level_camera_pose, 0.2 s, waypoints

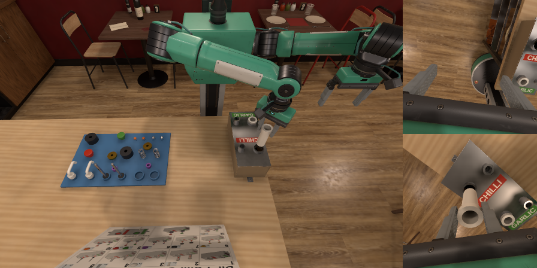R 230 526 429, -1 100 0, -76 0 65, 40. L 468 441 482, 0 100 0, -100 0 0, 110. Base. Camera 758, -1 79 62, 100 1 0
R558631357499600500424500565040 L617610371500600500400500500110 B500500500

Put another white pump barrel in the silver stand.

R558633357501600501424500565030
